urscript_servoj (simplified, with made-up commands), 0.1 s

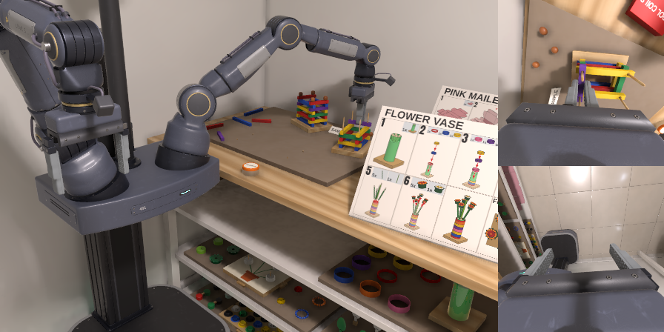R joints 4 10 2 88 -21 82 0, 428 -318 1089, 0 0 -100, 0 -100 0, 110. L joints 57 38 -12 50 -1 75 -50, 299 731 932, 0 0 -100, 26 -97 0, 11. Torso joints 494. Base. Camera 1147 -650 1426, -65 65 -39, 70 71 0
right: servoj([0.0744, 0.1717, 0.0290, 1.5343, -0.3585, 1.4290, 0.0043])
right: rq_move(0)
left: servoj([0.9958, 0.6595, -0.2125, 0.8645, -0.0118, 1.3068, -0.8802])
left: rq_move(229)
set_torso([0.494])
set_base([0.000, 0.000, 0.0000])

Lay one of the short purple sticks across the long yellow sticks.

left: servoj([0.9955, 0.6602, -0.2126, 0.8662, -0.0122, 1.3057, -0.8798])
left: rq_move(189)
